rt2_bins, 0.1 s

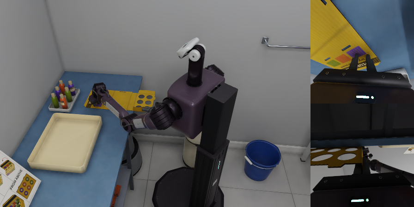R 442 -28 828, 83 55 0, -55 83 -5, 2. L 739 139 818, 42 -5 -91, 12 99 0, 22. Base. Camera -544 962 2109, 50 -56 -66, -75 -66 -1

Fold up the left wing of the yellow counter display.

0 128 128 128 128 128 128 157 128 128 128 128 128 128 204 128 128 128
